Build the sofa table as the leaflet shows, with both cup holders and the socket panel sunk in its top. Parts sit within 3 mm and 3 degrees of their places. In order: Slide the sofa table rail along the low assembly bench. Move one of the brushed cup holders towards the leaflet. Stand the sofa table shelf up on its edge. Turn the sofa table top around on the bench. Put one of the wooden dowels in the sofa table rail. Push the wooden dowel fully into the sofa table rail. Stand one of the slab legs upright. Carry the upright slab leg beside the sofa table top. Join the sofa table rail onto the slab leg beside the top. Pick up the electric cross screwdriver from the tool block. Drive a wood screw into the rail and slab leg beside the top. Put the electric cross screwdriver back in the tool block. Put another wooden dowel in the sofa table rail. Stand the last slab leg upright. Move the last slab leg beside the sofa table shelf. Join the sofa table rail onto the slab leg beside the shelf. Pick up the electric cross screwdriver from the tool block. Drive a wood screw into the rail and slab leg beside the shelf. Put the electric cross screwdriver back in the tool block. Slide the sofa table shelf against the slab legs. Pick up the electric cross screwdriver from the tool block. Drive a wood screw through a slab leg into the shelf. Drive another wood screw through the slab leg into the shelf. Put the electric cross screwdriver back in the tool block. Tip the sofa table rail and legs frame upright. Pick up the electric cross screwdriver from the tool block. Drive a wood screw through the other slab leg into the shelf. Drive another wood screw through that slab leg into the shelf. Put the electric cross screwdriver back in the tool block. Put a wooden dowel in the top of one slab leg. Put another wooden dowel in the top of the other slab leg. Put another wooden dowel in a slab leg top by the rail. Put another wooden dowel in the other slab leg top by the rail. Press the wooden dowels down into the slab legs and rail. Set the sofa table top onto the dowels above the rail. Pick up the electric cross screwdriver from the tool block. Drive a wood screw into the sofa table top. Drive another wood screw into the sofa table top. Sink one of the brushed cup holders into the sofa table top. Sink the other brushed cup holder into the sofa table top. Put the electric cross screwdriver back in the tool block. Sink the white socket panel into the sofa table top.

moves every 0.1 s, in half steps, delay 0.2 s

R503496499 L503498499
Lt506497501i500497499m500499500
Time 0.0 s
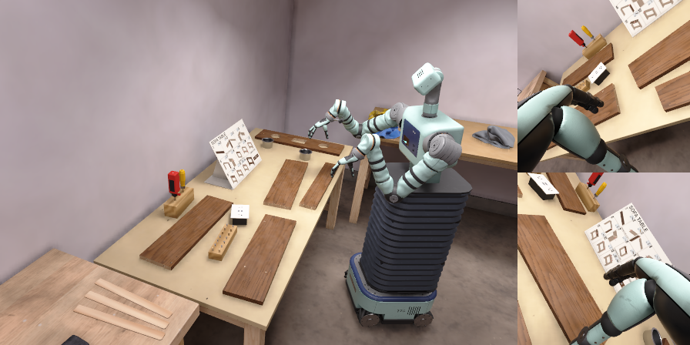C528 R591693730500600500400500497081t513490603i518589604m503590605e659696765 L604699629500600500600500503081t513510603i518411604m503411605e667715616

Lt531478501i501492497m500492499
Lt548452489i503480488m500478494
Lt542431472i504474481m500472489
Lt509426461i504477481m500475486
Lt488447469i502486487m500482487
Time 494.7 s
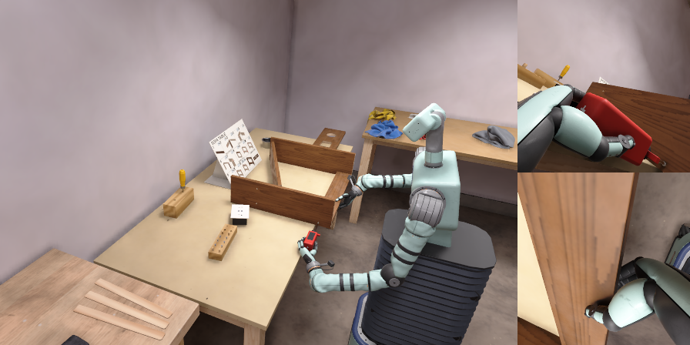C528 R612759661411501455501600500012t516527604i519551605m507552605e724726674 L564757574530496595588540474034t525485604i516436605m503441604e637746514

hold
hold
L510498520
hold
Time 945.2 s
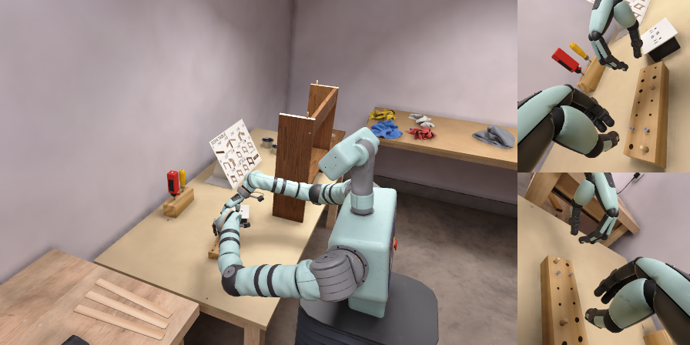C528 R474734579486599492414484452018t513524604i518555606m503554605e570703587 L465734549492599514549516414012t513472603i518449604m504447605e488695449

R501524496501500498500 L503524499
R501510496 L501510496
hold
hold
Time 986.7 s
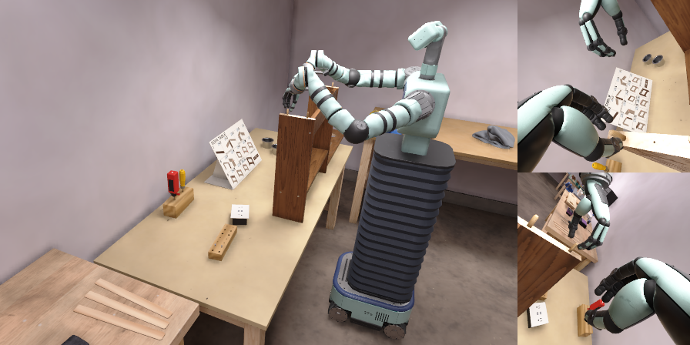C528 R544614667479596483427473437022t513522604i518556605m503557605e625608728 L534617630490599511539514409022t513478604i518444605m503443606e591616562

L504482501
hold
hold
hold
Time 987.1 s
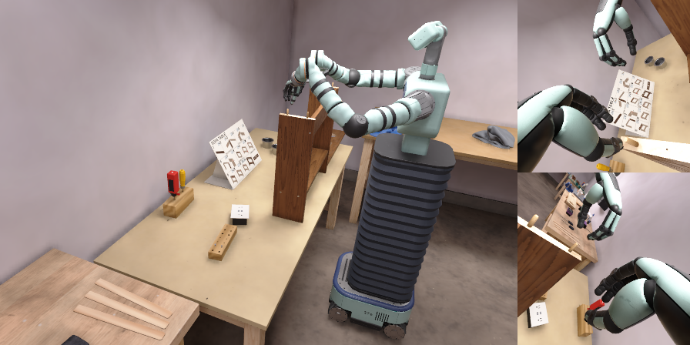C528 R545614667479596482427473437022t513522604i518556605m503557605e625608728 L535611630490599511539514409022t513478604i518444605m503443606e590611562

Lt503498501i500496500m500499500
Lt523487498i501479500m500490503
Lt539472487i502461494m500463501
Lt538457473i503448481m500447493
Lt518451464i503458478m501443478
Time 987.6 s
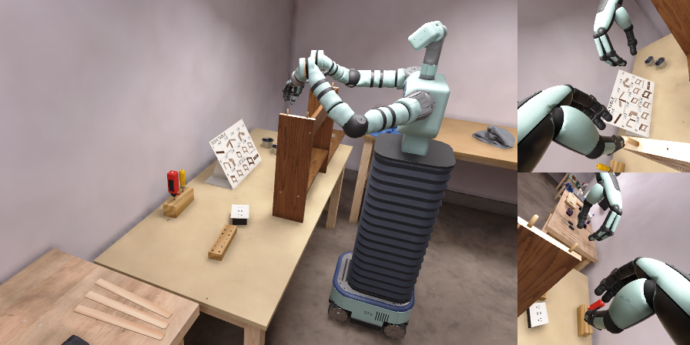C528 R544614667479596482427473437022t513522604i518556605m503557605e625608728 L534611630490599511539514409024t520475605i518437606m503441607e590611562

Lt497459468i502479485
Li501493494
Lt490491495i501496495m500494494
Lt494497499
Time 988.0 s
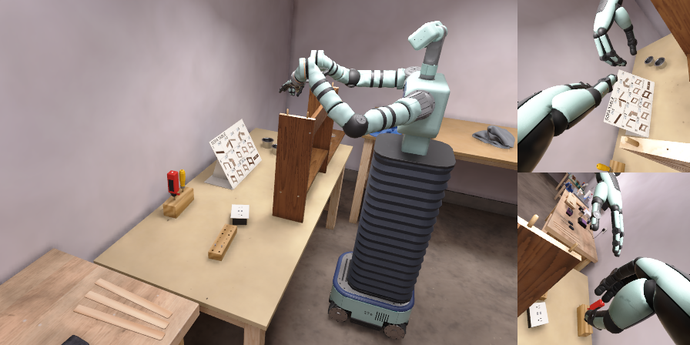C528 R544614667479596482427473437022t513522604i518556605m503557605e625608728 L534611630490599511539514409033t560429574i522385588m503382596e590611562

Rt503501500i500504501m500501500
Rt524512498i501519500m500511503
Rt539528487i503544492m500534503
Rt538543474i504552481m500557491
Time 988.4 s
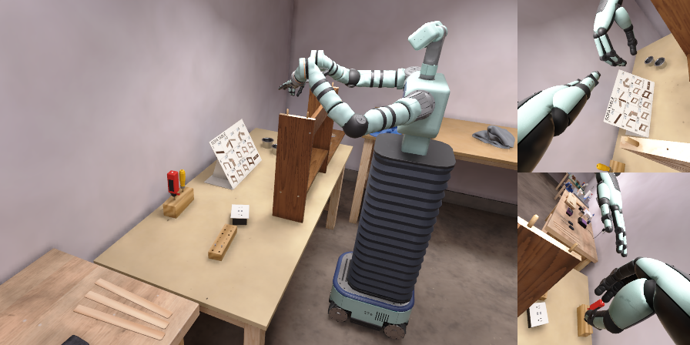C528 R544614667479596482427473437022t513522604i518557605m503557605e625608728 L534611630490599511539514409025t547413562i523380582m504371586e590611562

Rt517549464i503540479m501553483
Rt495542467i502522484m501536479
Rt488524481i501509491
Rt490510493i500504495m500507493
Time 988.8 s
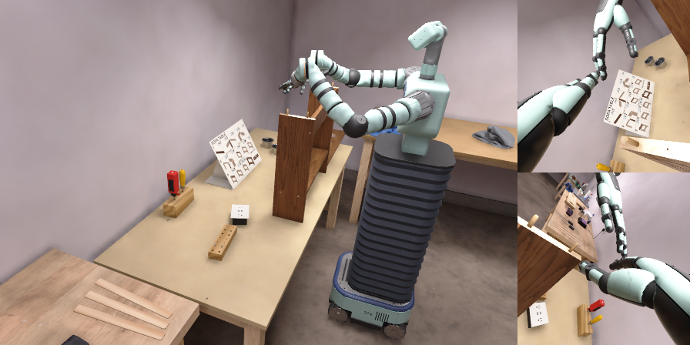C528 R544614667479596483427473437035t559563581i521610591m503611601e625608728 L534611630490599511539514409025t547413562i523380582m504371586e590611562

Rt495503500i500502497m500504496
R506496508i500502497m500502498 L505498504
R511498518497500501500 L505498504502502501500
R516498535497498503500 L504498506506504502500
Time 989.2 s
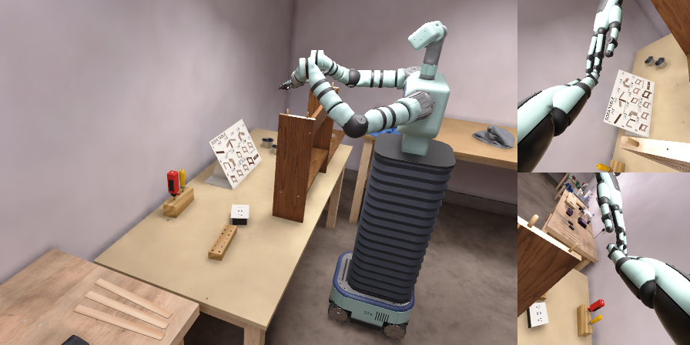C528 R544614667479596482427473437024t548586562i522618584m504627587e625608728 L534611630490599511539514409025t547413562i523380582m504371586e590611562

R523498554496498505500 L504500508508504502500
R530498571494498506500 L503500509510506501500
R535500587491498508500 L505502512512508502500
R538500598491496508500 L504504514514508502500
